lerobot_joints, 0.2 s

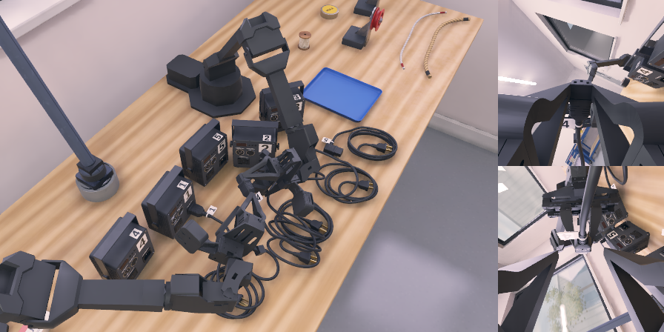R joints 37 50 53 88 78 -163, 421 50 195, -43 90 -7, -42 -27 -87, 55. L joints 26 39 97 110 105 -28, 388 106 191, -35 -84 42, -42 -26 -87, 22. Camera 700 -362 928, -34 53 -78, 84 54 0
{"right_j1.pos": 36.9, "right_j2.pos": 49.8, "right_j3.pos": 52.9, "right_j4.pos": 88.4, "right_j5.pos": 77.8, "right_j6.pos": -162.7, "right_grip.pos": 84, "left_j1.pos": 25.8, "left_j2.pos": 39.2, "left_j3.pos": 97.1, "left_j4.pos": 109.8, "left_j5.pos": 105.4, "left_j6.pos": -27.6, "left_grip.pos": 34}

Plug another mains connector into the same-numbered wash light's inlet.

{"right_j1.pos": 38.7, "right_j2.pos": 49.8, "right_j3.pos": 53.1, "right_j4.pos": 89.6, "right_j5.pos": 75.6, "right_j6.pos": -163.4, "right_grip.pos": 84, "left_j1.pos": 25.8, "left_j2.pos": 39.2, "left_j3.pos": 97.1, "left_j4.pos": 109.8, "left_j5.pos": 105.5, "left_j6.pos": -27.6, "left_grip.pos": 19}
